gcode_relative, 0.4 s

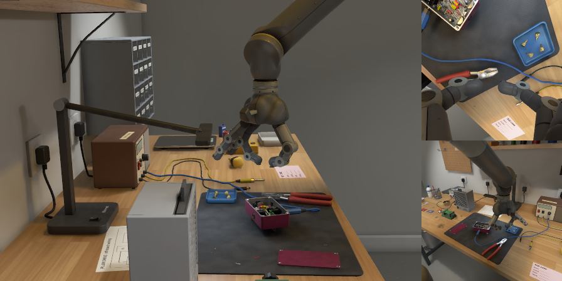R 473 385 956, 0 0 -100, 99 15 0, 22, tips 0 -25 157, 30 123 158, 0 20 159, -30 123 158. Camera -304 1285 1289, 71 -66 -22, -68 -73 -2

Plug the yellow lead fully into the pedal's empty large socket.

G91 G1 X41.4 Y-32.7 Z-3.6 A-0.5 B0.2 C-16.0 S21.8
M100 (thumb) 0.0 0.9 1.7
M100 (middle) 0.0 3.3 0.9
M100 (ring) 0.0 1.1 -2.1
